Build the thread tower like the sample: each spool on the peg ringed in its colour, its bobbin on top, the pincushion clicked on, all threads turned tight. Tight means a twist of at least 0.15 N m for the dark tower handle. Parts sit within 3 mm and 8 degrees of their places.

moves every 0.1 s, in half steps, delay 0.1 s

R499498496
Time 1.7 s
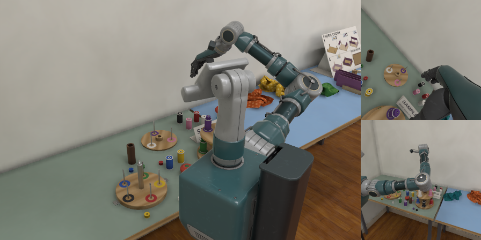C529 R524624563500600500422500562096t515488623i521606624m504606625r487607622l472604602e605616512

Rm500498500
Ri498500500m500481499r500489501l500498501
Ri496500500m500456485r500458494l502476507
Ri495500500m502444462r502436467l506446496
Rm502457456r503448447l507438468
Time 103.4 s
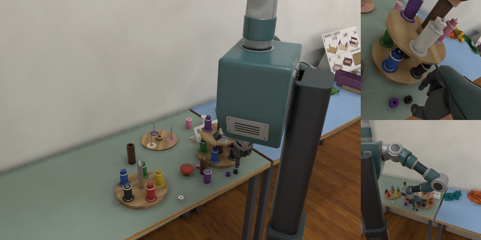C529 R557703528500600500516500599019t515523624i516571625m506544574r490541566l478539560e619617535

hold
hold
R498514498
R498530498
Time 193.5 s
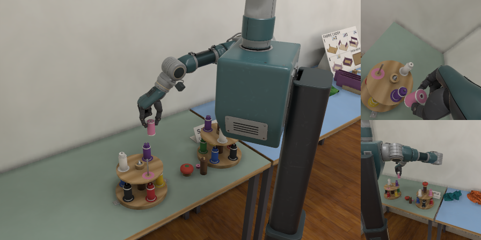C529 R471652517500600500409500458014t515526624i516565625m507545563r490542556l478542551e562596570

R497494387500478500500
R499496399500482500500
R502504417500486500500
R502518445500490500500
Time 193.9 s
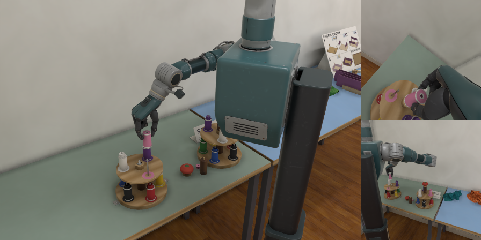C529 R470650494500600500416500445014t515526624i516565625m507545563r490542556l478542551e547604567

R504528473
R503522492
hold
hold
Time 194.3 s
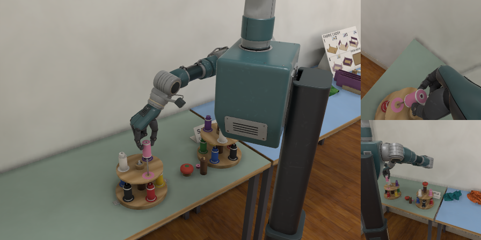C529 R470655488500600500419500442014t515526624i516565625m507545563r490542556l478542551e543608564

hold
hold
Rt503514497m500501500r500501500
R502500498
hold
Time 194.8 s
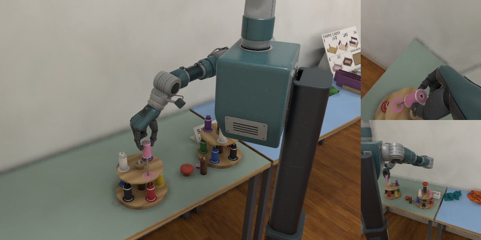C529 R470655487500600500419500442014t515526624i516565625m507545563r490543556l478542551e543609564

hold
R501510496
R499518496
R500526498
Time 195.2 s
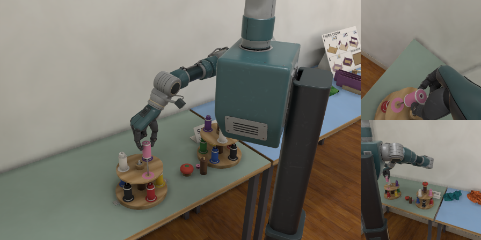C529 R470656487500600500419500442014t516526624i516565625m507545563r490543556l478542551e543609564

R502530498
R504544497
R504558497e509514495
R502566498
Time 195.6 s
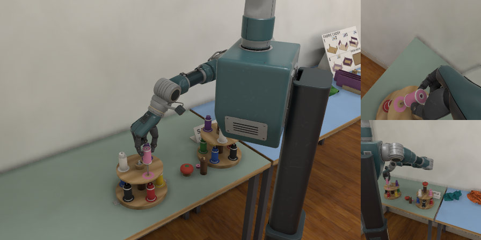C529 R470663488500600500419500442014t516526624i516565625m507545563r490543556l478542551e545612563

R502564498
R501548496
R502528498
hold
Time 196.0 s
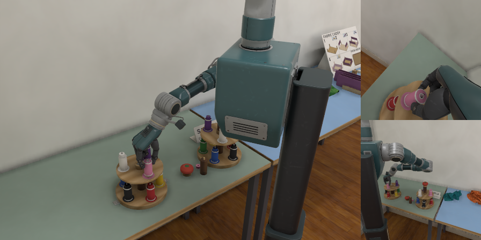C529 R470675488500600500419500442014t516526624i516565625m507545563r490543556l478542551e546616561

R502502498
Rt500513497
hold
Rt500510498i501490498
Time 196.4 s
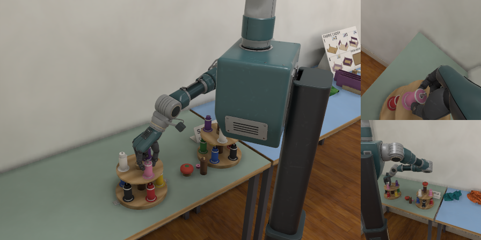C529 R470677488500600500419500442014t516526624i516565625m507545563r490543556l478542551e546616561

Rt500503499i500497499
R500498498t501499500i500501500
Rt501499500i500501500
Rt501498500i500502500
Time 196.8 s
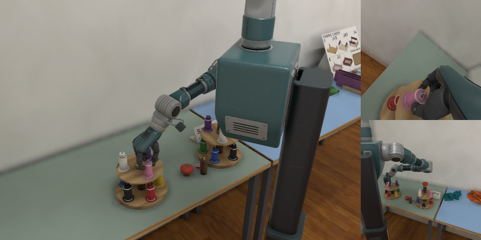C529 R470676488500600500419500442016t516525624i515566626m507545563r490543556l478542551e546616561

R501500496t500498500i500502500
Rt500494500i500507500m500499502r500499501l500499501
Rt499496500m500499505r500499502
Rt499498500m500500506r500498506l501498505
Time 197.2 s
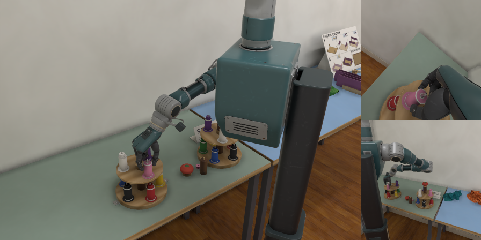C529 R470676488500600500419500442022t516521624i515571626m507545564r490543556l478541551e546616561

Rm499500506r500499504l501499504
R502492498m499500506r500497504l501499506
R502476498m500499505r500499505
R500458500500502500500l500499504
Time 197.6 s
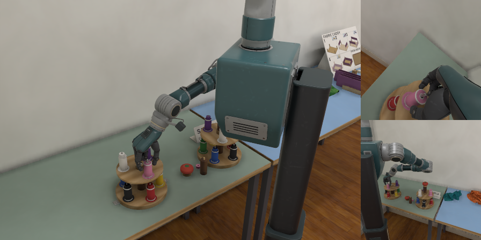C529 R470675488500600500419500442024t515520624i515574626m506544572r490540562l479540557e546616561

R501446506500506500500l500500502
R507446519500520500500m500500501
R512462541500540500500r500500501
R518480556500558500500
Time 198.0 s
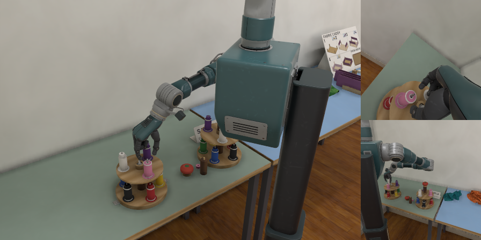C529 R471665491500600500413499450024t515520624i515574626m507544574r490540565l478539559e547613563

R522488564502566500500
R523490561502568500500
R527492559502568500500
R531498558502568500500e535496503
